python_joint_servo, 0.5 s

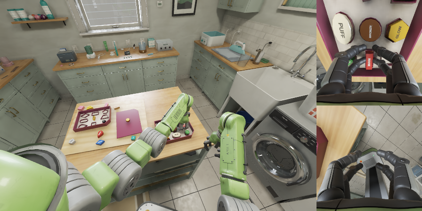R joints 0 -25 86 47 125 140 -119, 478 -226 87, 0 0 -100, -44 -90 0, 34, tips 18 -25 147, 18 25 147, -18 24 146, -18 -25 146. L joints -20 40 18 38 144 115 12, 630 -31 34, 2 -3 -100, 87 49 0, 12, tips 18 14 147, 18 -14 146, -18 -14 147, -18 15 147. Torso joints 771. Base. Head 15 45. Camera 113 -15 743, 68 20 -71, 26 -97 -2
right.servo_j([0.006, -0.429, 1.507, 0.825, 2.176, 2.447, -2.069])
right.gripper.move(0.034)
right.move_thumb(0.018, -0.025, 0.147)
right.move_index(0.018, 0.025, 0.147)
right.move_middle(-0.018, 0.024, 0.146)
right.move_ring(-0.018, -0.025, 0.146)
left.servo_j([-0.347, 0.693, 0.319, 0.663, 2.518, 2.002, 0.202])
left.gripper.move(0.012)
left.move_thumb(0.018, 0.014, 0.147)
left.move_index(0.018, -0.014, 0.146)
left.move_middle(-0.018, -0.014, 0.147)
left.move_ring(-0.018, 0.015, 0.147)
torso.move(0.771)
base.move(0.000, 0.000, 0.000)
head.move(0.261, 0.786)

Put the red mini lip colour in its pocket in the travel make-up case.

right.gripper.move(0.035)
right.move_index(0.018, 0.026, 0.147)
right.move_middle(-0.018, 0.025, 0.146)
right.move_ring(-0.018, -0.024, 0.146)
left.gripper.move(0.022)
left.move_thumb(0.018, 0.019, 0.147)
left.move_index(0.018, -0.019, 0.146)
left.move_middle(-0.018, -0.013, 0.144)
left.move_ring(-0.018, 0.012, 0.144)
